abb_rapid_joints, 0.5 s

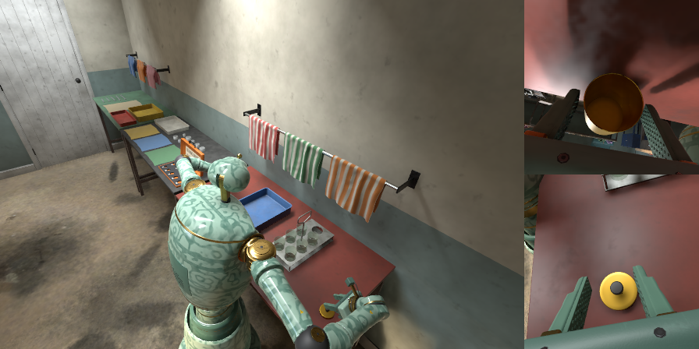R joints 102 108 -105 105 -78 97 -131, 304 -439 89, 0 71 -71, 100 0 0, 50. L joints 115 82 -131 103 152 -132 72, 261 469 34, -72 -5 -70, 7 -100 0, 73. Torso joints 241. Base. Camera -307 -724 1084, 53 64 -55, 78 -63 2
T_ROB_R: MoveAbsJ [101.6,107.7,-104.6,105.3,-78.0,97.4,-131.4], vmax, fine, tool0;
T_ROB_R: g_MoveTo 49.8;
T_ROB_L: MoveAbsJ [115.1,82.1,-130.6,103.3,152.2,-132.0,72.2], vmax, fine, tool0;
T_ROB_L: g_MoveTo 72.5;
Set_torso [240.7];
Set_base [0.0,0.0,0.0];

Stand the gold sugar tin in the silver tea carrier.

T_ROB_L: MoveAbsJ [112.7,82.5,-128.2,103.6,151.7,-131.9,72.2], vmax, fine, tool0;
Set_base [0.2,0.0,0.0];
